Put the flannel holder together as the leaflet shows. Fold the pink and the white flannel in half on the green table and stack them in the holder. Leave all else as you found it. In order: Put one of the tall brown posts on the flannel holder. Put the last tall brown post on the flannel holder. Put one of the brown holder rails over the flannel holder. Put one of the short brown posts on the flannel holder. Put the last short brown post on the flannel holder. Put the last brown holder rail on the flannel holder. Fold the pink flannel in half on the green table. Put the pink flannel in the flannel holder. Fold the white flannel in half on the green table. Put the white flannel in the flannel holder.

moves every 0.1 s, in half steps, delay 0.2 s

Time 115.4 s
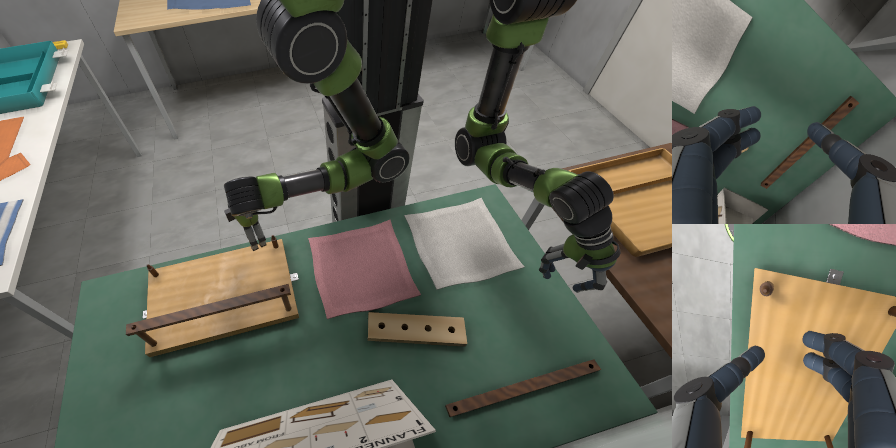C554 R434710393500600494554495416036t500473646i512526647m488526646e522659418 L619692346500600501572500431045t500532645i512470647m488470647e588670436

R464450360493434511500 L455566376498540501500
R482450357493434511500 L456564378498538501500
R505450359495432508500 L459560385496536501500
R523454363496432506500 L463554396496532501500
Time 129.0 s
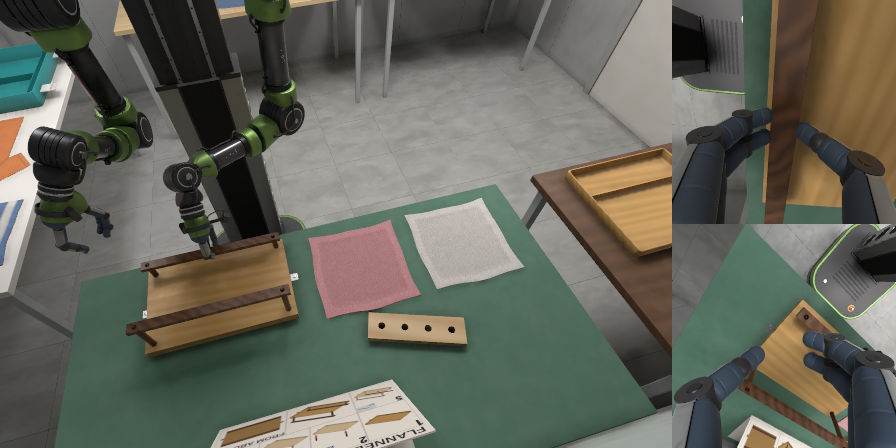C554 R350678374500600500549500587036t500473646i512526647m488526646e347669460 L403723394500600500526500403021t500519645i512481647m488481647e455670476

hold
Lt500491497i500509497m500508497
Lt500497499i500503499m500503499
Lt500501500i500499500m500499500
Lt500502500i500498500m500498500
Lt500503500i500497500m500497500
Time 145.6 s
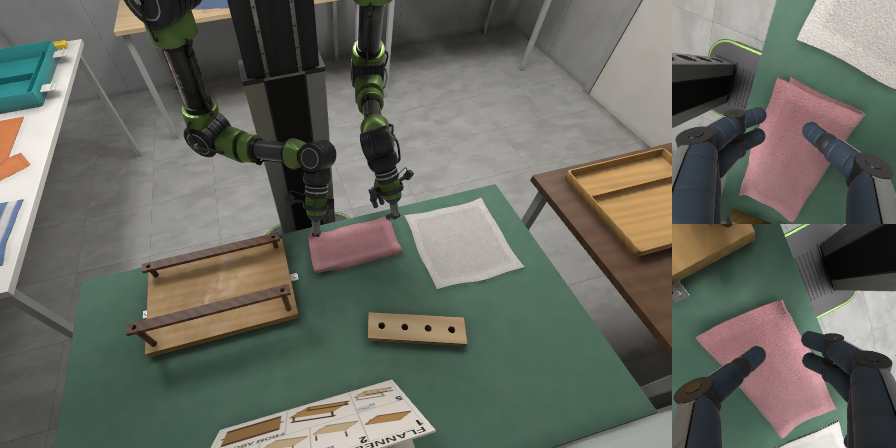C554 R480718408497599516511484598034t500474645i512525647m488525646e405669455 L528718420497599515550515414035t500527646i512475647m488475647e518663516

R518496423 L510496419502502499500
R508496459 L505496456
R503496484498500501500
hold
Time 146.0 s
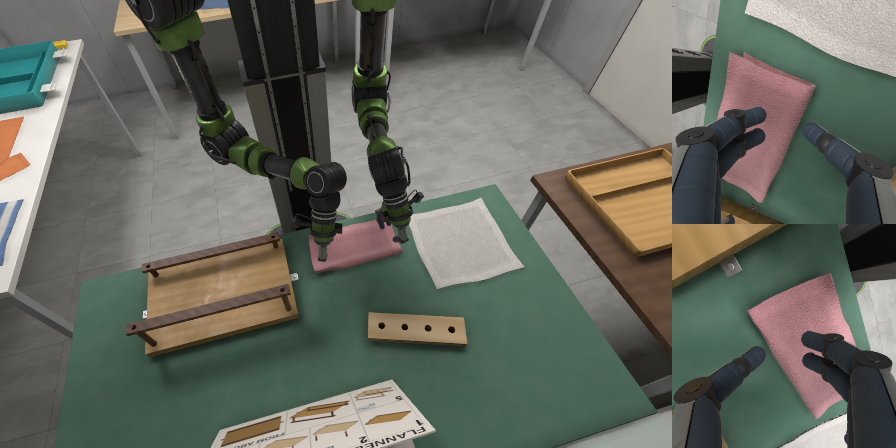C554 R485717390497598518512483598034t500474645i512525647m488525646e418669448 L531717401497598517548517414035t500527646i512475647m488475647e518669494

hold
hold
hold
hold
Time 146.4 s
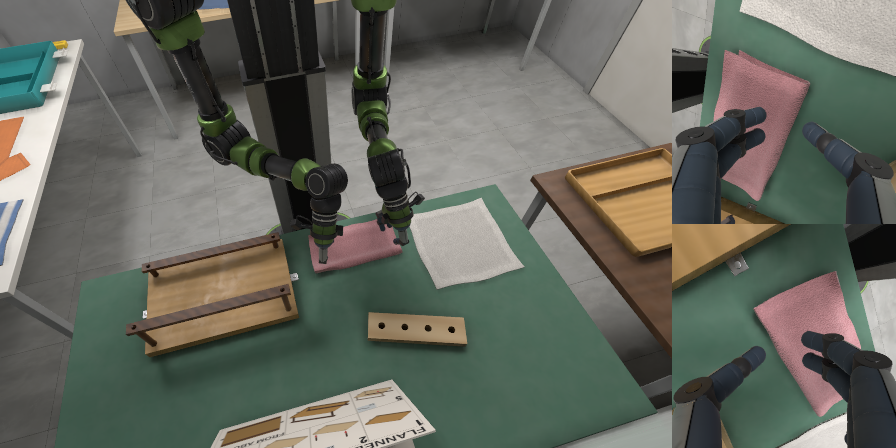C554 R485716389497599517513484598034t500474645i512525647m488525646e420669447 L531716400497599517548516414035t500527646i512475647m488475647e519669491

R501500502
R501500502
hold
hold
R500522500 L501522502
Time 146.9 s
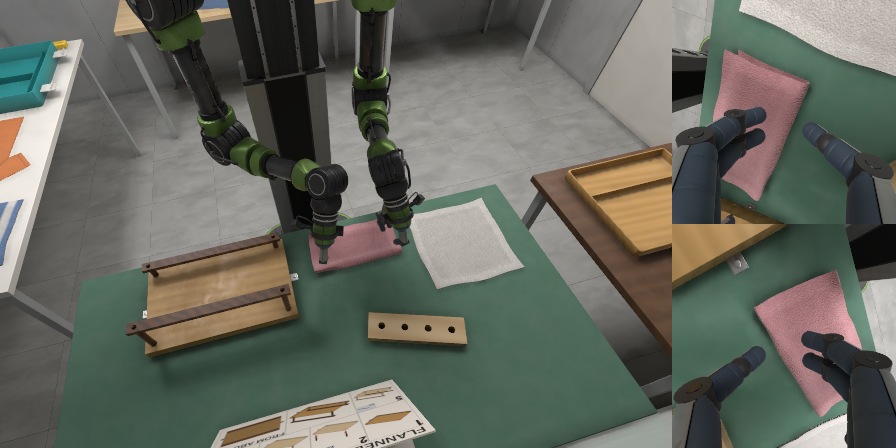C554 R485716389497599517513484598034t500474645i512525647m488525646e420669447 L531716400497599517548516414035t500527646i512475647m488475647e519669491

R500546500 L501546502
R500572500 L501572504
R500584500 L501586504
R500582500 L501582504
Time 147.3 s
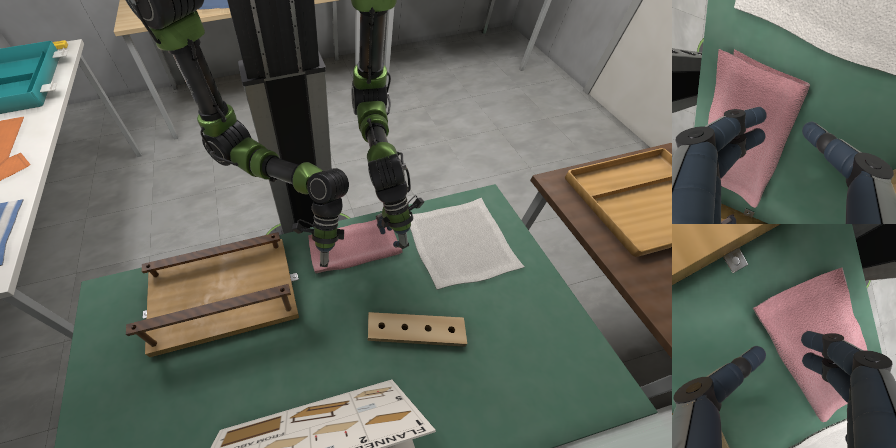C554 R485721388497598517513484598034t500474645i512525647m488525646e420669447 L531721400497598517548516414035t500527646i512475647m488475647e519669491

R501568502 L501568502
R499552503 L498552501
R499538503 L499538503
R499522503 L499522503
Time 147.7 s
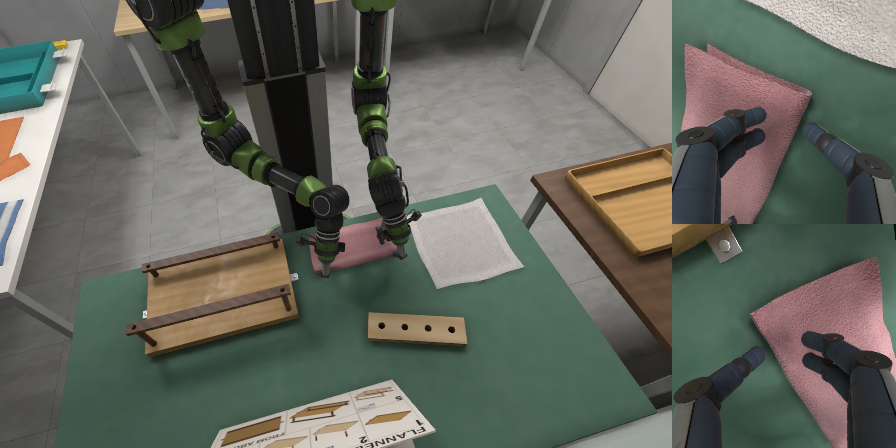C554 R486735388496598517513483598034t500474645i512525647m488525646e420669446 L531735400497598517548517414035t500527646i512475647m488475647e518669492

hold
hold
hold
Rt500504500i500495500m500496500 Lt500495500i500505500m500505500
hold
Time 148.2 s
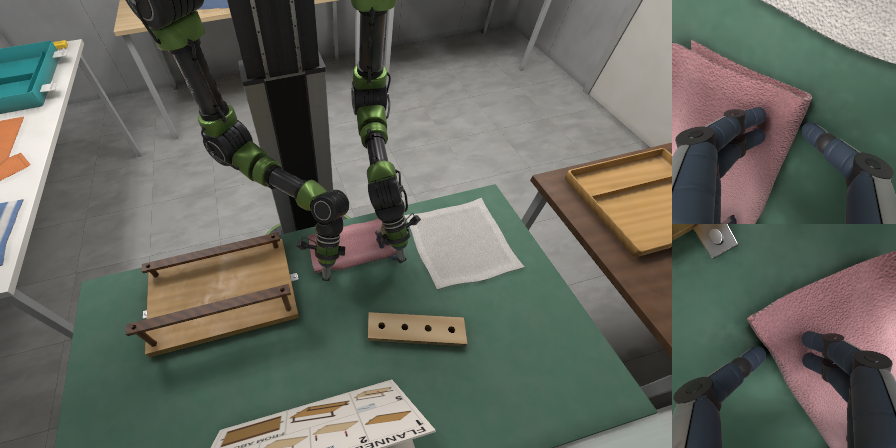C554 R486739388497599517513484598034t500474645i512525647m488525646e420669446 L531739400497599517548516414034t500526645i512475647m488475647e518669491

Ri500495500m500496500 Lt500495500i500505500m500505500
Rt500504500i500495500m500495500 Lt500495500i500506500m500506500
Rt500504500i500494500 Lt500495500i500506500m500506500
Rt500504500i500494500m500495500 Lt500495500i500506500m500506500
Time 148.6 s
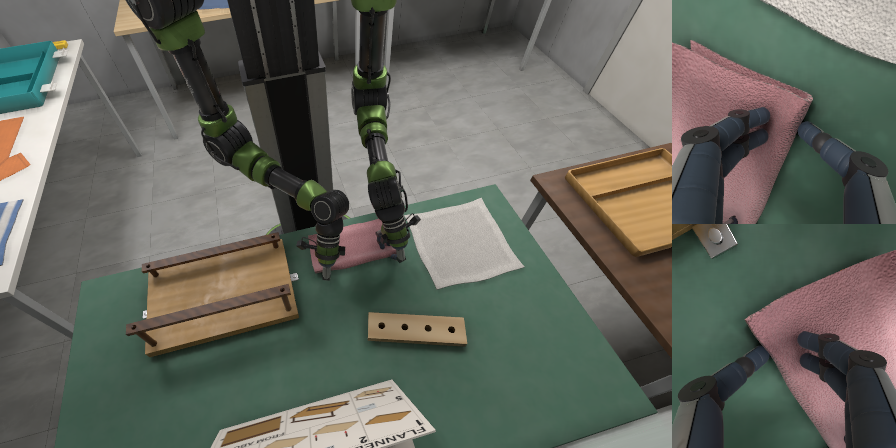C554 R486739388497599517513484598027t500477645i512521647m488522646e420669446 L531739400497599517548516414027t500522645i512479647m488478647e518669491

Rt500504500i500494499m500495500 Lt500495500i500506499m500507499
Rt500504500i500494499m500495500 Lt500495500i500507499m500507499
Rt500504501i500494500m500495500 Lt500495500i500507499m500507499
Rt500504501i500494500m500494500 Lt500494500m500507500
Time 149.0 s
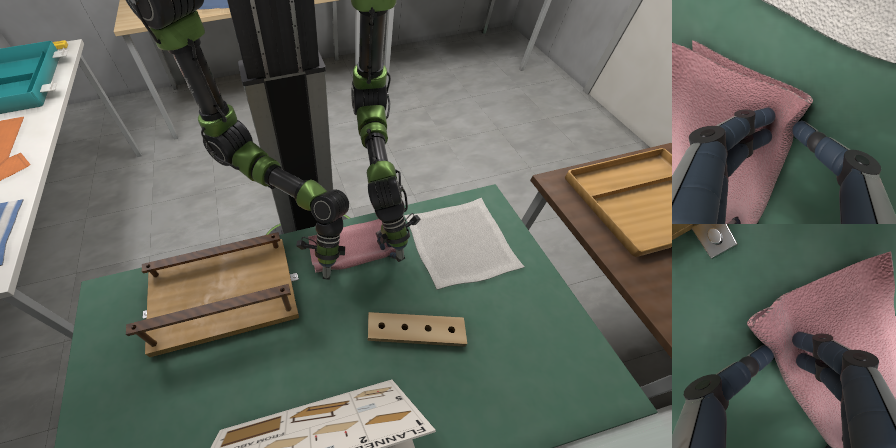C554 R486739388497598517513484598018t500482645i512516647m488518647e420669446 L531739400497598517548516414017t500517646i512484647m488482647e518669491

R498500501t500505500i500494499m500494499 Lt500494500i500506500
Rt500506499i500492499m500493499 Lt500494499m500507499
Rt500507499m500493499 Lt500493499i500506499m500509498
Ri500494500m500494500 Lt500498499i500507499m500504498
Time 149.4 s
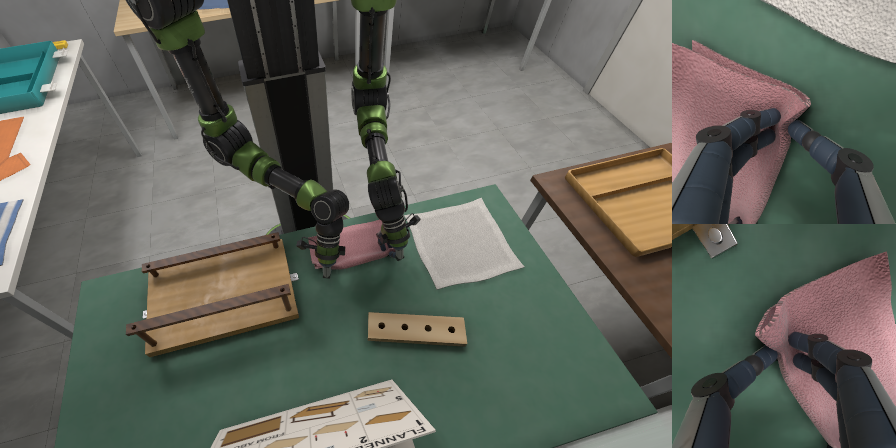C554 R486739388497598517513484598010t500486646i512512647m488515647e421669446 L531739400497599517548516414008t500512646i512489647m488485648e518669491

Rt500506499i500493499m500493499 Li500507499
Rt500501499i500492499m500492499 Li500507499
Rt500503499i500496498m500496498 Li500507499
Rt500509496i500491496m500491496 Lt500497499i500503499
Rt500516493i500487493m500487494 Lt500491497i500507497m500506498
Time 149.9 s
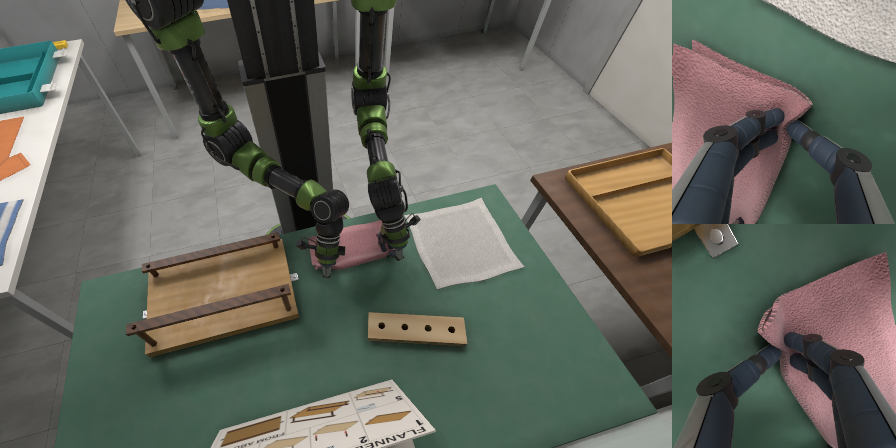C554 R486739388497598517513484598005t500487646i512508649m488512648e421669446 L531739400497599517548516414005t500512646i512492648m488488647e518669491

Rt500519491i500484492m500484493 Lt500485493i500512494m500511496
Ri500485493m500485494 Lt500482491i500515493m500514495
hold
hold
hold
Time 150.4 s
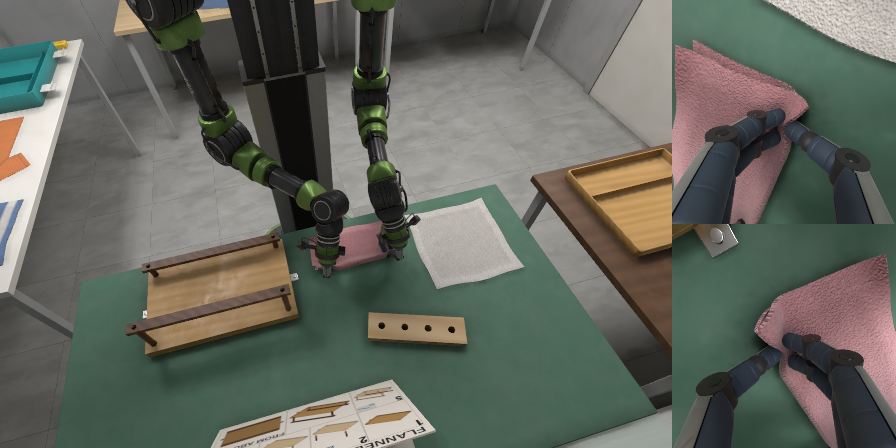C554 R486739388497599517512484598002t500489646i512507647m488510647e421669446 L531739400497599517548516414000t500509645i512493647m488491646e518669491

R498478501 L501478502
R498454501 L501454502
R496430501 L501430502
R497418503 L501418502
R497412503 L499412503
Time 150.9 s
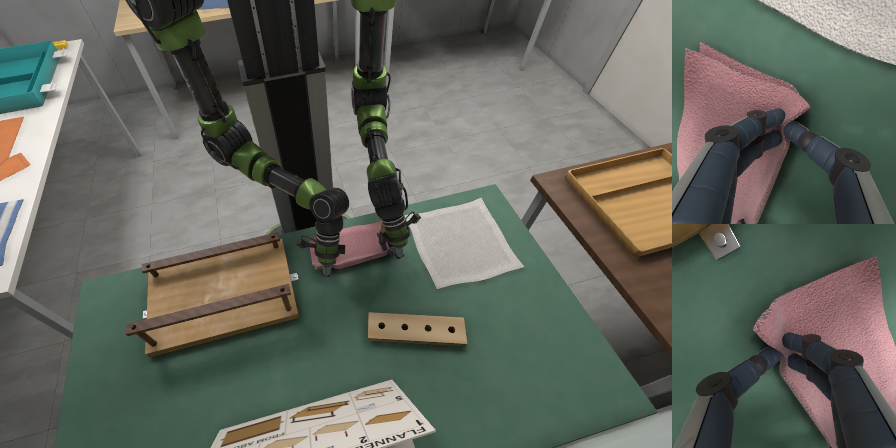C554 R486736388497599517513484598002t500489646i512507647m488510647e420669446 L531736400497599517548516414000t500508645i512493647m488492646e518669492

R496410501 L499410503
R496410500 L496410501
R493412498 L494410500
R485412499 L487412499500498500500
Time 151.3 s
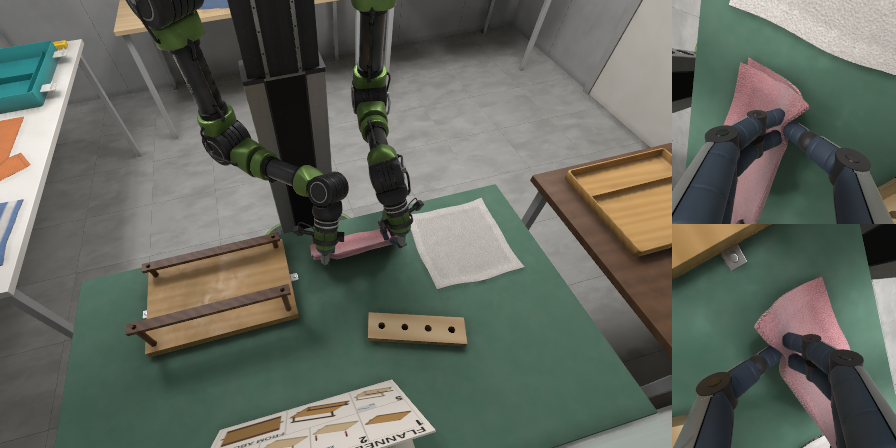C554 R485721388497599517512484598002t500489646i512507647m488510647e420669447 L531721400497599517548516414000t500508645i512493647m488492646e518669492

R471412498498498501500 L476412498498498501500
R441414492493494498500 L446412493493494498500
R411416486490492497500 L416414487490492497500
R390420482489492498500 L393418483490492497500
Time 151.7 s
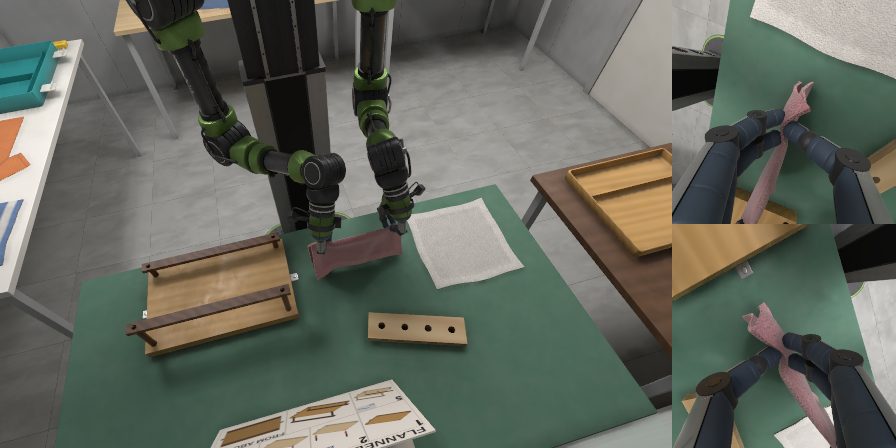C554 R483705388497599516512484598002t500489646i512507647m488510647e420669446 L529705400497599516549516414000t500508645i512493647m488492646e519669490

R385426479491494499500 L389426482491494499500
R404442483494496500500 L406442482494496500500
R429458486496496501500 L431458488496496500500
R459476494 L461476493
